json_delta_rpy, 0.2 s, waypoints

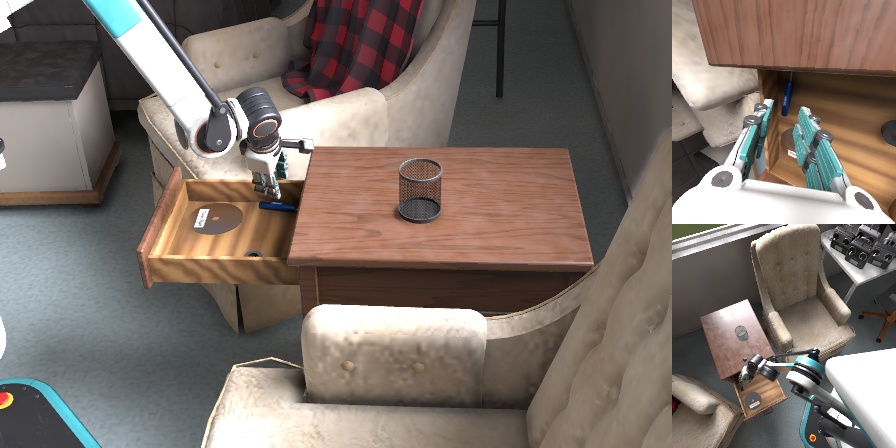R 69 730 592, -38 32 -87, 44 -76 -47, 38. Camera 1418 -157 1582, -65 51 -57, 64 77 -5

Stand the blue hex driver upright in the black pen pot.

{"arm": {"position": {"x": -8.8, "y": 4.0, "z": -16.6}, "rotation": {"roll": 0.0, "pitch": -1.9, "yaw": 3.5}}}
